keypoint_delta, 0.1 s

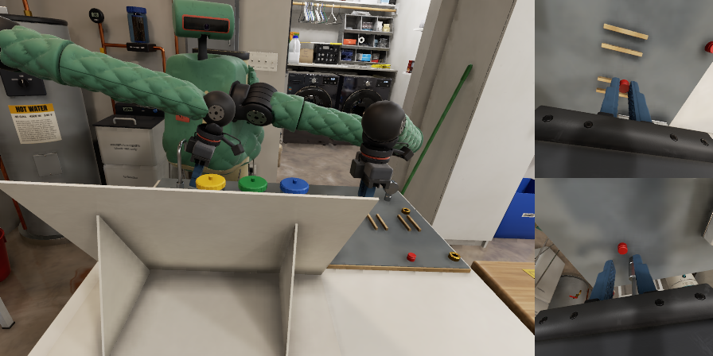R -178 351 705, -31 95 -1, 2 0 -100, 28. L 257 343 600, 0 100 0, 3 0 -100, 15. Base. Camera 1314, 3 43 90, 100 -6 0

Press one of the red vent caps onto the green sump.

R500500500500500500500500500 L483452494499500514500500486 B500500500
